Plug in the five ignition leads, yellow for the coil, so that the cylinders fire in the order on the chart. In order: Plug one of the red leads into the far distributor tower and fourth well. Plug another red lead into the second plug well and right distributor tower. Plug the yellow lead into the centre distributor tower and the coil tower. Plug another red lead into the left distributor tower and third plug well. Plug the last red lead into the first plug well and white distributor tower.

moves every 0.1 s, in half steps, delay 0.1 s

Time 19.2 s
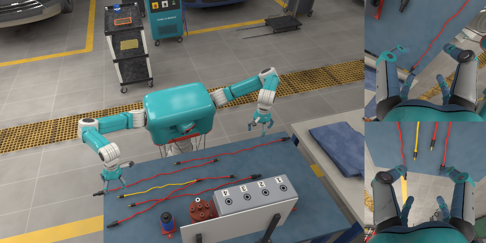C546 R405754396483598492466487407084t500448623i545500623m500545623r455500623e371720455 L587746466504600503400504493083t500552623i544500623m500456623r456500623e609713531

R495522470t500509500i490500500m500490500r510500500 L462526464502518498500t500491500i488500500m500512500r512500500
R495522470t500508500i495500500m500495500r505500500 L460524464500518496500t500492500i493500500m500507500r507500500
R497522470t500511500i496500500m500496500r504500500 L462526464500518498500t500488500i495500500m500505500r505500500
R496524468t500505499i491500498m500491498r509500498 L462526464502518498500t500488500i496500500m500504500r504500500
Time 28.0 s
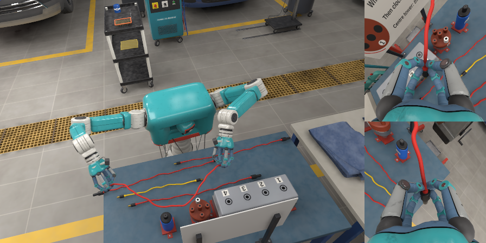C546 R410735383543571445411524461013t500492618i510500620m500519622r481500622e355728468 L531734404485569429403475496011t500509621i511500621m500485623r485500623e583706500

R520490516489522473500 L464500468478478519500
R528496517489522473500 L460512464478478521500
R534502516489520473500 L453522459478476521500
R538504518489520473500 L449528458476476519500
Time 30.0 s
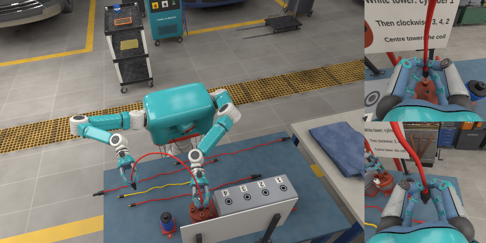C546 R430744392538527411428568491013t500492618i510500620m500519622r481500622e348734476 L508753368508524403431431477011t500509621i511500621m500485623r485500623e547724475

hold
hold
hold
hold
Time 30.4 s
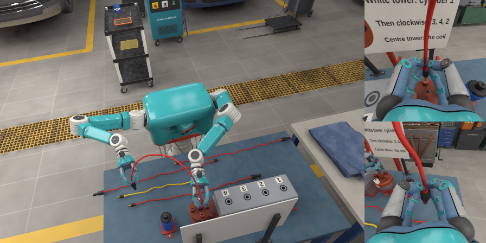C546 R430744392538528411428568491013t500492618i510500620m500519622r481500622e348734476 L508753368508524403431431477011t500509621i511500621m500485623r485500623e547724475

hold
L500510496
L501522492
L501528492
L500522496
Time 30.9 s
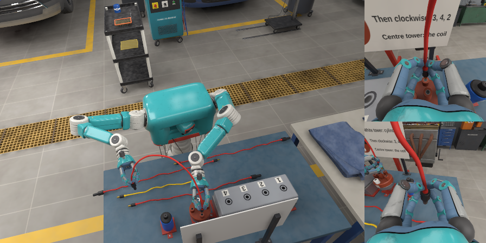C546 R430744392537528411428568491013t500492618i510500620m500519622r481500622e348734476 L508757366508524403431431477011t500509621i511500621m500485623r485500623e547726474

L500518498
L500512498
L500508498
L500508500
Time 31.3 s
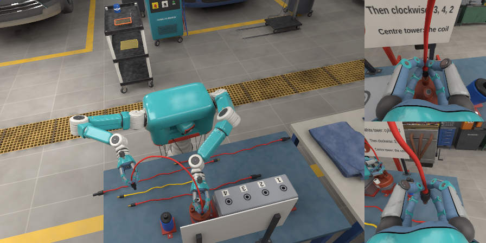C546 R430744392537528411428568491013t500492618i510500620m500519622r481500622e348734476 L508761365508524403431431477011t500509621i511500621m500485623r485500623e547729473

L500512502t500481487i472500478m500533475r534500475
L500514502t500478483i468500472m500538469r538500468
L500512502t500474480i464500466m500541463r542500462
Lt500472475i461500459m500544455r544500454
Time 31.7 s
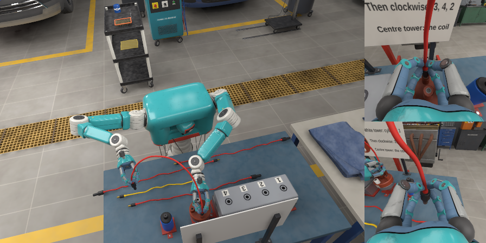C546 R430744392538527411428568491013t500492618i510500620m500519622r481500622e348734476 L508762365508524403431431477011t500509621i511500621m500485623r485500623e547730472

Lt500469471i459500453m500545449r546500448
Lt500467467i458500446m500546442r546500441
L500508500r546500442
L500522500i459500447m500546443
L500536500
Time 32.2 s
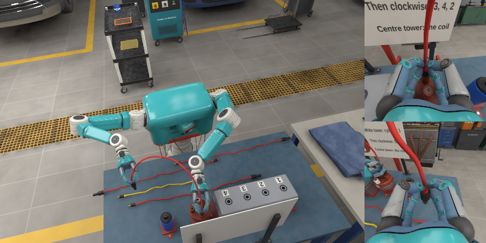C546 R430744392538527411428568491013t500492618i510500620m500519622r481500622e348734476 L508763365508523403431431478010t500509620i510500621m500486622r486500623e547730472

L500536500i459500446m500546442
Lr546500442
hold
hold
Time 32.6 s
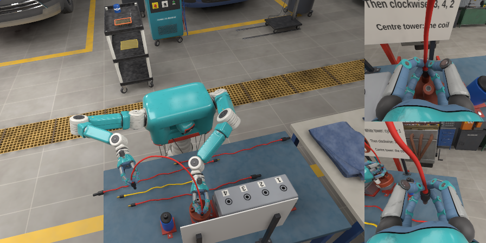C546 R430744392538527411428568490013t500493618i510500620m500519622r481500622e348734476 L508764366508522403431431479010t500509620i510500621m500486622r486500622e547732472

hold
hold
hold
L502532500
L500538500
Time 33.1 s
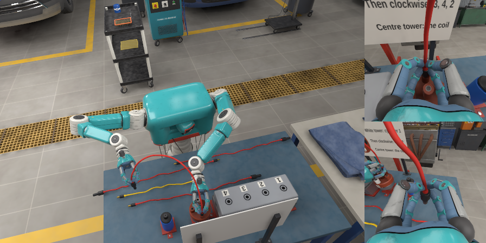C546 R430744392538527411428568490013t500493618i510500620m500519622r481500622e348734476 L508764366508522403431431479010t500509620i510500621m500486622r486500622e547732471

hold
hold
L502538498
hold
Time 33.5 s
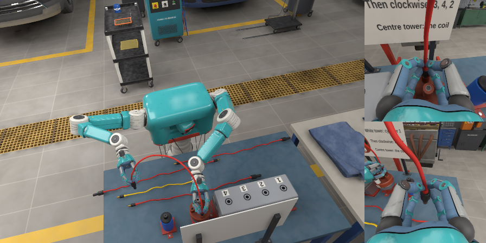C546 R430744393538527411428568490013t500493618i510500620m500519622r481500622e348734476 L508764366508521403431431479010t500509620i510500621m500486622r486500622e547732471

hold
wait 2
L502528498
L500516498
L500506500e492492501
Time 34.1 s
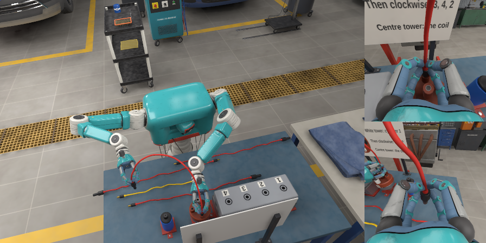C546 R430744393538527411428568490013t500493618i510500620m500519622r481500622e348734476 L508764366508521403431431479010t500509620i510500621m500486622r486500622e547732471

L500496500
L500496500
hold
hold
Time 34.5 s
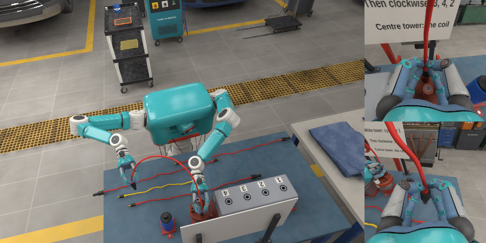C546 R430744392537527411428568491013t500493618i510500620m500519622r481500622e348734476 L507764366508524403431431477010t500509620i510500621m500486622r486500623e546730472

hold
hold
hold
Lt500468468i459500448m500546444r546500443
Lt500476479i465500465m500540461r540500461
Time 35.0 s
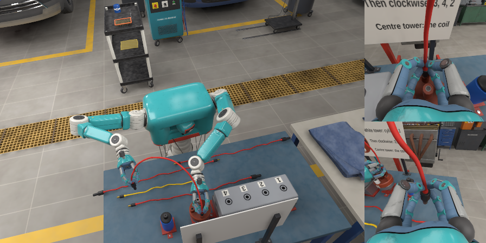C546 R430744392538527411428568491013t500493618i510500620m500519622r481500622e348734476 L508764366508524403431431477010t500509620i510500621m500486622r486500623e546730472

Lt500496496i489500491m500516489r517500489
Lt500513503i511500502m500493500r493500500
Lt500517503i515500502m500489500r490500500
Lt500518504i517500503m500489501r489500501
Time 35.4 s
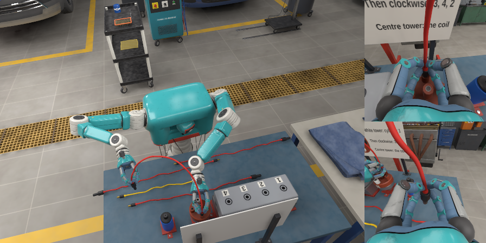C546 R430744392538527411428568491013t500493618i510500620m500519622r481500622e348734476 L508764366508524403431431477014t500511620i512500620m500484622r484500623e546730472

Lt500509502i511500502m500491501r490500501
Lt500501500i503500501m500497501r497500500
L500498504t500503500i504500500m500494501r496500500
R502498502 L499496512i503500500m500494501
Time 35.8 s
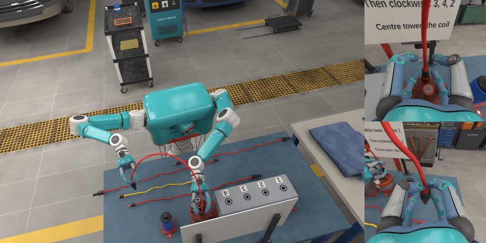C546 R430744392538527411428568491013t500493618i510500620m500519622r481500622e348734476 L508764366508524403431431477039t500527624i526500623m500475623r473500623e546730472

R506496503 L499494522t500503500m500493500
R513494505 L497490541502502498500
R517494506 L495484561506504495500
R525494509 L495476579511510493500m500499500
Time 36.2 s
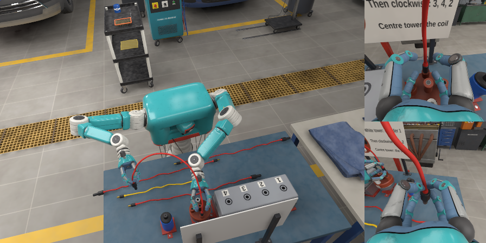C546 R431744392537528411428568491013t500493618i510500620m500519622r481500622e348734475 L507763369508525403431432477046t500529623i529500623m500470623r471500623e549727474

R531492510500498500500e516484482 L498472589515514488500m500502500e541430544
R542492511 L512476589518516486500m500503500e546430551
R552492514500498500500 L524482586522518483500e553438554
R569494518500496500500 L541492576524522483500e561452555
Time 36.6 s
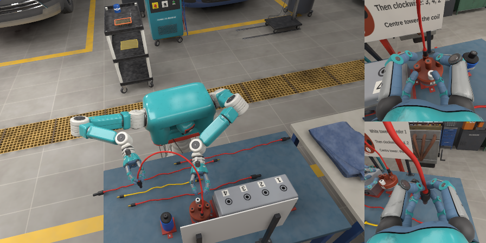C546 R437743393538527412428568490013t500493618i510500620m500519622r481500622e352731471 L507759386502532405424438477047t500529623i529500623m500469623r471500623e558713482

R579492521500496500500 L552498566526522481500e563460557
R585492522500496500500 L561504561526522481500e559466558
R587490522 L563504559526522481500e557470560
R589492522500498500500 L565506559526522481500e553478558
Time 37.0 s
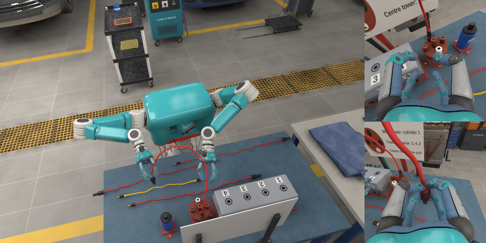C546 R452742397540528413428568488013t500493618i510500620m500519622r481500622e362725460 L516758402493549413414453480046t500529623i529500623m500471623r471500623e571704495

R589492522500496500500 L565506559524522481500e553486558
R587492522 L565506559524522481500e555496554
R587492522500496500500 L565506559526522481500e558506548
R589492522500496500500 L563504559526524481500
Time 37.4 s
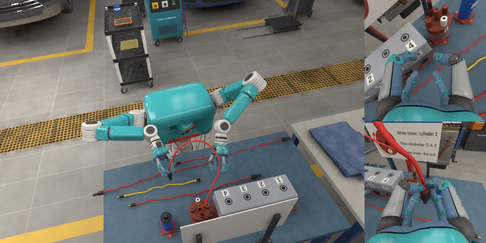C546 R473740402542528413428568487013t500493618i510500620m500519622r481500622e379719450 L532761416487567427405470489045t500529623i529500623m500471623r471500623e583700507

R587492522500496498500e586480476 L563506559526524481500
R587492522500496498500e587480484 L563508559526522481500
R587492522500496500500e587484488 L563508559526522481500
R586494516e585492488 L563506559526524481500
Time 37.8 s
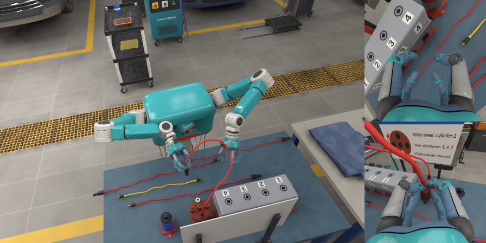C546 R493739406544527415429568485013t500493618i510500621m500519622r481500622e398714444 L546763429487582444401485501045t500529623i529500623m500471623r471500623e596704516

R583496505500496500500e579498491 L565506559526524481500
R581498491i459500447e574504492 L565506557526522481500
R578500477500496500500e570512492 L563506557526522479500
R575504465500496500500e566518492 L563508557526522479500
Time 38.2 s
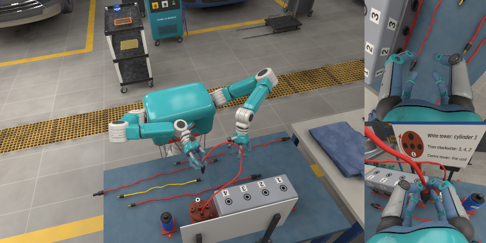C546 R511739407546528416429568483013t500493618i510500621m500519622r481500622e415713442 L560765442490592463401496516045t500529623i529500623m500471623r471500623e603708524

R571508456500496500500e562524493 L563508559526522481500
R565512450500496498500e555528492 L563512559524522481500
R557516449 L563518559524522481500
R546520448 L563528559524522481500
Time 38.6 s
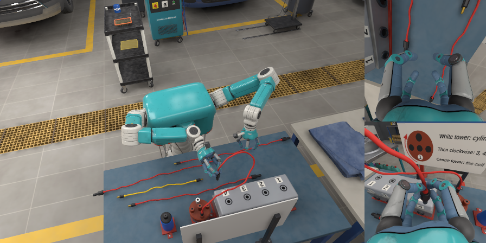C546 R527741397548528417429568481013t500493618i510500621m500519622r481500622e429718441 L574768455499598481406506533045t500529623i529500623m500471623r471500623e608712530

R538524449 L563538557524520483500
R531522452 L556542552520518486500
R523518459 L547540545517514486500
R517512472 L534530534513510490500e508510513
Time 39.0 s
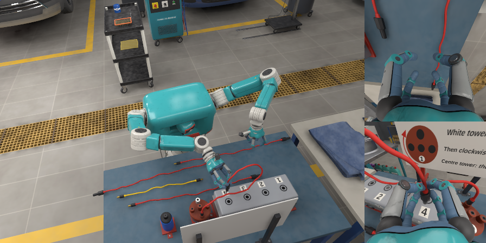C546 R535746387549528417429568481013t500493618i510500621m500519622r481500622e438725439 L586775466509600496412510547045t500529623i529500623m500471623r471500623e612717535

R510506483 L521518522507506493500
R503502494 L509506511504504496500
hold
hold
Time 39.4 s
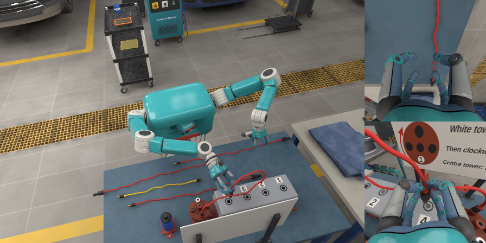C546 R539749381549527417430568481013t500493618i510500621m500519622r481500622e441729439 L593781473515599503417511554045t500529623i529500623m500471623r471500623e614719537

hold
hold
hold
hold
R494510497
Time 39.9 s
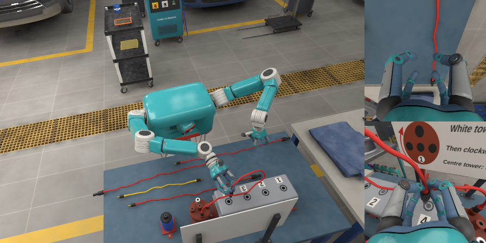C546 R539749381549527417430569481013t500493618i510500621m500519622r481500622e441729439 L593781473516599504417511554045t500529623i529500623m500471623r471500623e613718537

R489522491
R489528493
R494524497
R498518498
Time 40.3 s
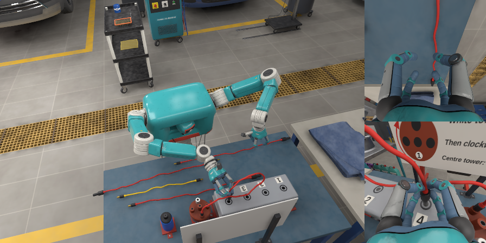C546 R537754380549527417430569481013t500493618i510500621m500519622r481500622e440731437 L593781473516599504417511554045t500529623i529500623m500471623r471500623e613718537

R500510498
R500508500
R500510500
R500510502e500498502
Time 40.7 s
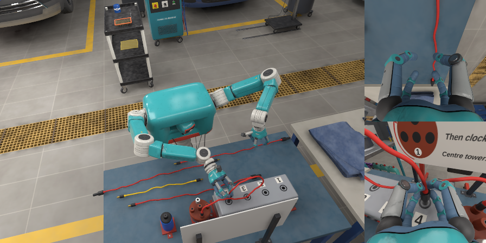C546 R537757379549527417430569481013t500493618i510500621m500519622r481500622e440733437 L593781473516599503417511554045t500529623i529500623m500471623r471500623e613718537

R498510502e500496502
R498504502e500500500
Re502506498
hold
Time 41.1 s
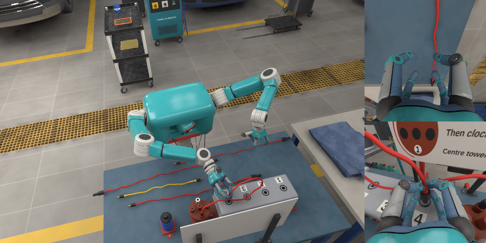C546 R537759379549527417430569481013t500493618i510500621m500519622r481500622e440733437 L593781473516599503417511554045t500529623i529500623m500471623r471500623e613718537

hold
R500514500502500502500
R500528500
R500540500502500502500
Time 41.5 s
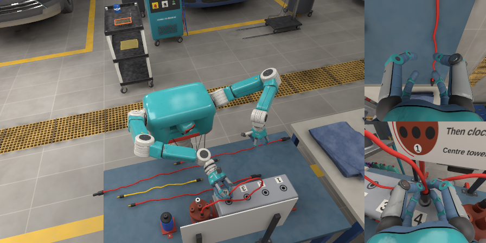C546 R537760379549527417430569481013t500493618i510500621m500519622r481500622e440734436 L593781473516599503417511554045t500529623i529500623m500471623r471500623e613719537

R500540500502500504500
R500540500504500504500
R500532498
hold
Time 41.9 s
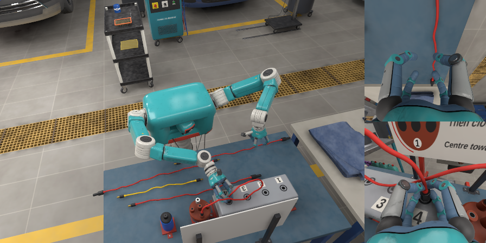C546 R537764379549528417429568481013t500493618i510500621m500519622r481500622e441736436 L593781473516599503417511554045t500529623i529500623m500471623r471500623e613719537

hold
hold
hold
hold
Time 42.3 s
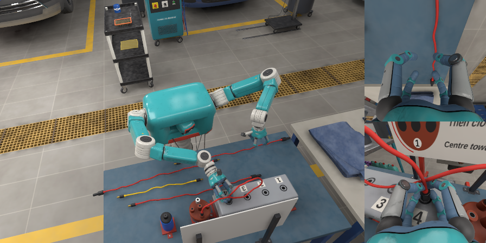C546 R537764379549528417429568481013t500493618i510500621m500519622r481500622e441736436 L593781473516599503417511554045t500529623i529500623m500471623r471500623e613719537

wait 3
R498530500504500504500
R500536500
R500538498506500503500
hold
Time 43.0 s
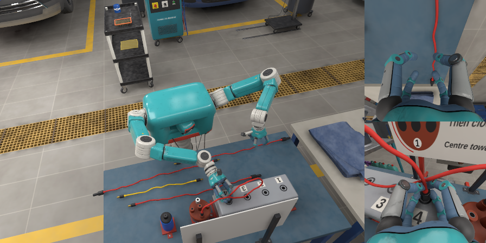C546 R537764379549528417429568481013t500493618i510500621m500519622r481500622e441736436 L593781473516599503417511554045t500529623i529500623m500471623r471500623e613719537

hold
R498528500504500502500
R498516500502500502500
R498506502500500500500
R498498502
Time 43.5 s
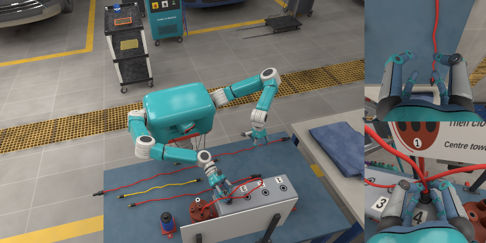C546 R537764379549528417429568481013t500493618i510500621m500519622r481500622e441736436 L593781473516599503417511554045t500529623i529500623m500471623r471500623e613719537

R498496502
R498496502
hold
hold
R498496502t500527476i461500454m500452450r548500450 L502498504t500504500i504500500m500496500r496500500
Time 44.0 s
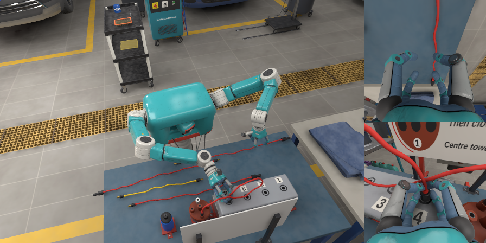C546 R537764379549528417429568481013t500493618i510500621m500519622r481500622e441736436 L593781473516599503417511554045t500529623i529500623m500471623r471500623e613719537

Rt500511492i477500480m500467477r533500477 L507500505
R493494511t500487503i506500499m500497497r503500497 L513502509i504500500m500496500
R486492522t500478505i519500503m500510501r490500501 L519502512
R477488541500498502500t500475505i521500502m500511500r489500500e476478499 L524500513
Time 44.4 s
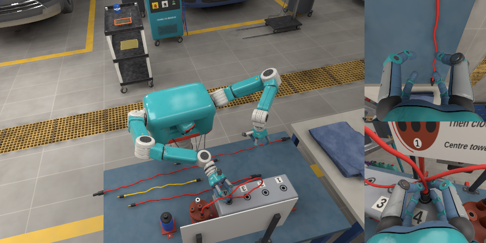C546 R537764380549528417429568481015t500491618i512500621m500520623r480500623e440736436 L595781473515599504417511554052t500533623i533500623m500467623r467500623e614720538

R465480560501494506500t500483503m500511500r490500500e460464501 L526498515
R459476567505490511500t500495501i507500501m500505500r495500500e452452505 L530502515
R456478574508488517500t500501500m500501500r499500500 L532504512
R452478576508484521500t500503500i499500500r501500500 L530502515e510522519
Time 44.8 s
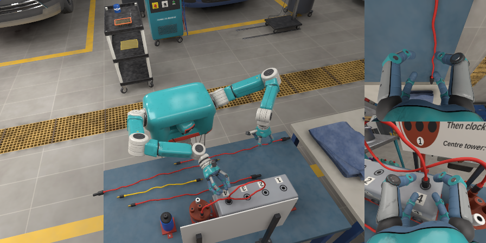C546 R531761390551532420427565480050t500468623i531500623m500531623r469500623e432729436 L601782476515599503417511554054t500533623i534500623m500466623r467500623e616722542

R454484570509482525500 L528502517500500498500e510524519
R458496559511480529500i499500500 L530502515
R462504551513480529500 L530502515
R463510545513478529500 L530502515
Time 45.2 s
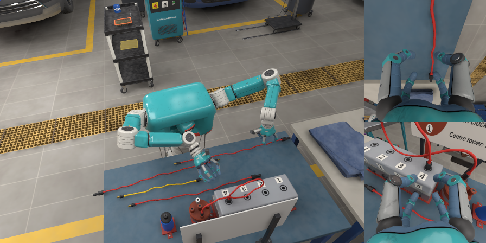C546 R522758404553544428420555475046t500470623i530500623m500530623r470500623e421719439 L607783478516599503417512554054t500533623i534500623m500466623r467500623e618727547

R463512543511478529500 L530502513
R464514540511478529500 L530502513500498498500
R464514540512478531500e477482513 L530502515
R465516542512480531500e481482512 L528502515
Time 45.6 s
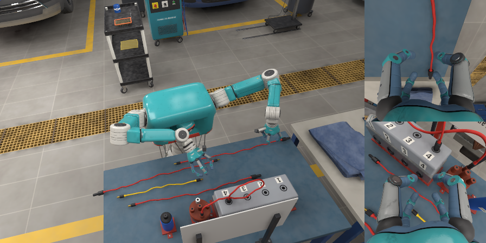C546 R513762415552564443414538465046t500471623i529500623m500530623r470500623e414715441 L614784481517599504416512553054t500533623i534500623m500466623r467500623e619730551

R465516542511480529500 L530502515
R464516540513478529500 L530502515
R464516540514478531500 L530502515
R464516540512480531500 L530502515
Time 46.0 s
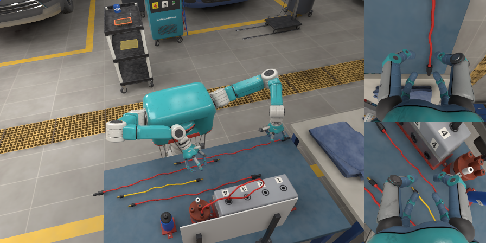C546 R506766423545578456414524455046t500471623i529500623m500530623r470500623e410713443 L620785484517599504416512553054t500533623i534500623m500466623r467500623e620732555

R465516542512480531500 L530502515500500498500
R465516542512478531500 L528502513
R464516540511478529500 L528502513
R464516540513480529500 L530502515
